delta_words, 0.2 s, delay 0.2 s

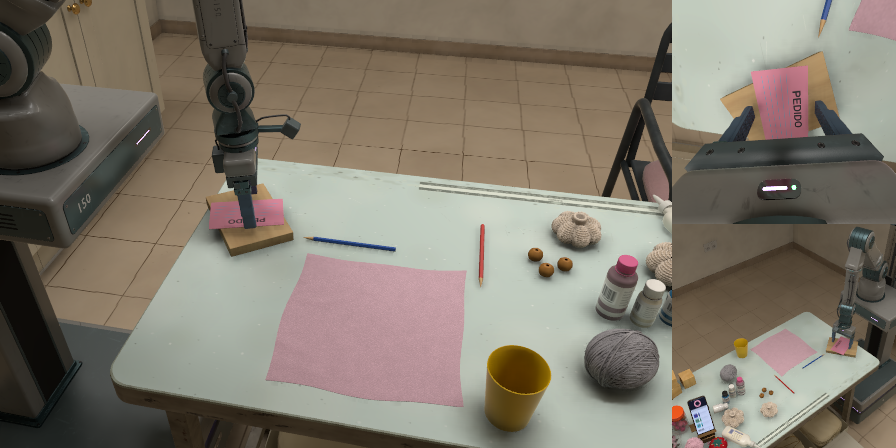R -148 632 869, 6 100 1, 8 0 -100, 88. Camera 673, 0 61 79, 100 0 0

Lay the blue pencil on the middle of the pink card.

R right 73 up 17 near 27 cw 7 close 34
